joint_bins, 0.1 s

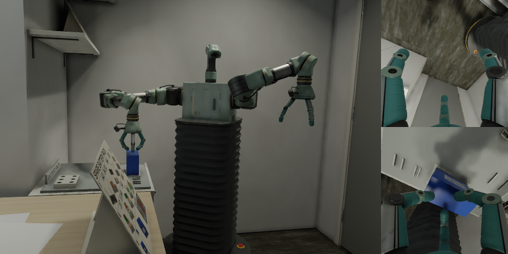R joints 81 62 -85 128 -130 110 -2, 381 -284 134, -1 0 -100, -84 -54 1, 41, tips 0 -30 137, 25 14 136, -24 14 136. L joints 98 1 66 107 18 143 101, 330 501 334, 0 0 -100, 0 -100 0, 142, tips 0 82 147, 71 -41 147, -71 -41 147. Torso joints 328. Base. Camera 1740 537 470, -93 -35 -13, -36 93 3

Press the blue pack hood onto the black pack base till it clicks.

128 129 128 129 128 128 128 81 128 127 128 127 127 128 129 128 128 128 128 128 128 128 128 128 255 128 128 128 128 128 128 128 128 128 128 128 128 128
